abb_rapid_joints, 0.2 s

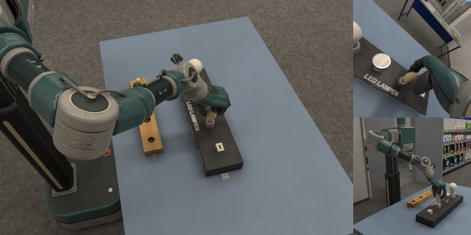R joints 89 59 -117 103 44 -41 67, 567 -236 120, 0 0 -100, 100 7 0, 26, tips 14 25 124, 24 66 125, 6 66 125, -10 42 56, -22 42 51. Torso joints 777. Base. Camera 347 -770 874, 12 58 -81, 97 -23 -2
MoveAbsJ [88.9,58.8,-116.8,103.4,43.9,-41.1,67.0], vmax, fine, tool0;
g_MoveTo 26.2;
Set_thumb [13.8,24.5,124.1];
Set_index [23.5,65.6,125.4];
Set_middle [5.9,65.9,125.1];
Set_ring [-9.8,42.1,56.2];
Set_little [-21.8,41.6,50.8];
Set_torso [776.8];
Set_base [0.0,0.0,0.0];

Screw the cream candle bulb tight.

MoveAbsJ [83.9,54.0,-111.5,104.2,38.1,-61.8,93.5], vmax, fine, tool0;
g_MoveTo 11.7;
Set_thumb [16.1,41.5,119.5];
Set_index [22.9,56.0,123.1];
Set_middle [5.4,57.3,121.5];
Set_ring [-9.9,42.2,56.1];
Set_little [-21.1,40.8,51.4];
Set_torso [782.5];
Set_base [0.0,0.1,0.0];
